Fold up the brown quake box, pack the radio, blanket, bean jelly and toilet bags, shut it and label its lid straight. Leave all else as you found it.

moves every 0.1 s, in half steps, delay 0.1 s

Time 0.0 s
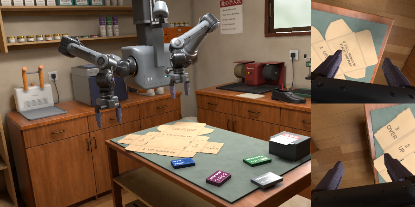C513 R438603592500600500581500558094e388509641 L531591667500600500581500558094e584490712

hold
R500496500 L500496500
R500490500e500490500 L500490500e500490500
R500478500e500478500 L500478500e500478500
R500468500e500468500 L500468500e499468499
R500460500e500462500 L500460500e500462500
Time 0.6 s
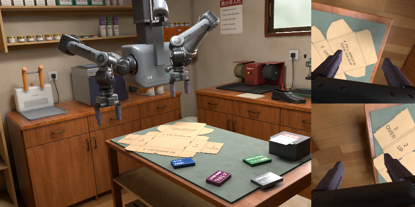C513 R438600592500600500581500558094e388507641 L531587667500600500581500558094e584487712

R500452500e501456501 L500452500e500456503
R500450500e500454503 L500450500e498454504
R500456500e500456500 L500456500e499456501
R500458500e500458500 L500458500e500458500
R500458500e500458500 L500458500e500460500
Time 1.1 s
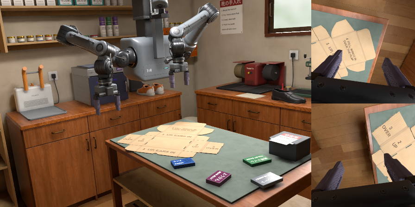C513 R438587593500600500581500558094e388495642 L531575667500600500581500558094e583475713

R500460500e500460500 L499460499e500460500
R500462500e500460500 L500460500e500460500
R500462500e501462499 L500462500e501460499
R500460500e500460500 L500460500e500460500
R500462500e500462500 L500462500e500462500
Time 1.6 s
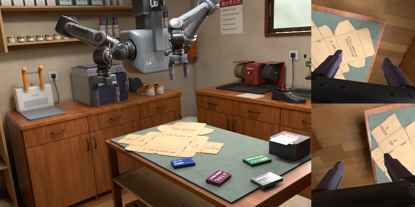C513 R438576593500600500581500558094e388484642 L531563667500600500581500558094e584464713

R500464500e500462500 L500464500e500462500
R500462500e500462500 L500462500e500462500
R500462500e500462500 L500462500e501462499
R500458500e500460500 L500460500e500460500
R500460500e500460500 L500462500e500460500
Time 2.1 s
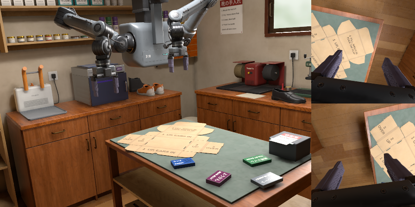C513 R438565593500600500581500558094e388473642 L531553667500600500581500558094e584454713

R500462500e500460500 L500462500e500460500
R500464500e500462497 L500462500e501462499
R500460500e500460497 L500460500e501460499
R500460500e499460499 L500462500e500460497
R500468500e500462497 L500468500e499462496
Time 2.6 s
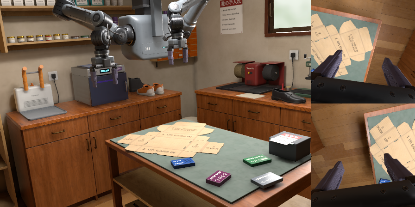C513 R438554593500600500581500558094e388462641 L531542667500600500581500558094e584443713

R500478500e500472497 L500476500e499472496
R500488500e500486497 L500488500e500484497
hold
hold
L500498500
hold
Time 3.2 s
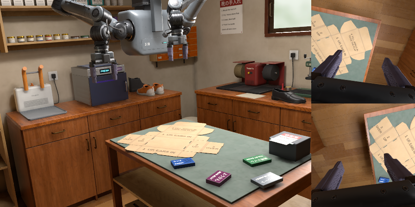C513 R438550593500600500581500558094e388456641 L531538667500600500581500558094e584436712

hold
B501501498
B503503492
B507506483
B511509474
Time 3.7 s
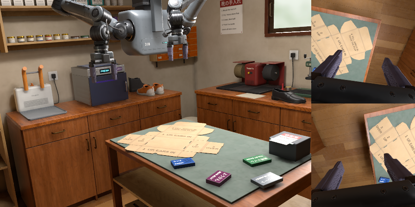C513 R437550593500600500582500557094e388456642 L531538667500600500582500557094e584436711

B515512465
B518514457
B521516449
B524519443
B527521437
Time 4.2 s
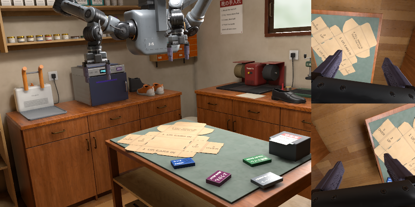C513 R428550598500600500589500545094e385456654 L531538658500600500589500545094e590436694

B530522431
B532523427
B533524424
B534525421
B534526419
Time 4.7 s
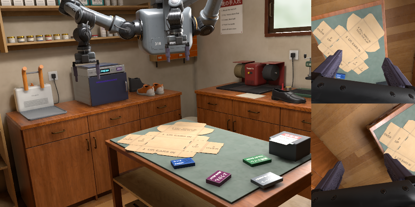C513 R413550612500600500598500520094e386456677 L528538642500600500598500520094e594436662

B534526419
B534525420
B534525422
B533524424
B531523428
